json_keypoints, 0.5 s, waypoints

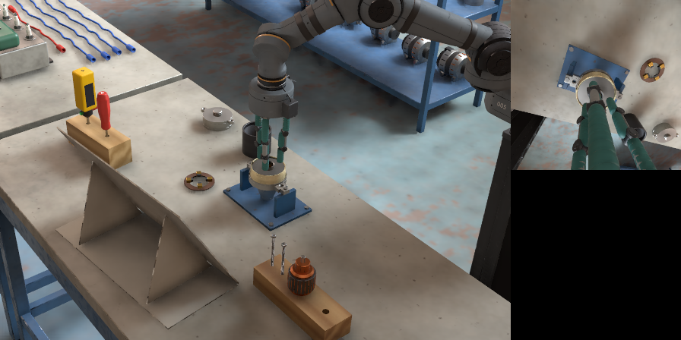R 600 -326 931, 0 0 -100, 91 -42 0, 40. Base. Camera 1571 839 1953, -51 -64 -57, -79 61 2
{"arm": {"points": [599.9, -326.1, 1050.7, 572.6, -313.4, 930.7, 627.0, -338.6, 930.6]}, "base": [0.0, 0.0, 0.000]}

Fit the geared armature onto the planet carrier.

{"arm": {"points": [678.8, -154.7, 1074.5, 648.5, -122.7, 952.4, 724.1, -186.5, 957.0]}}
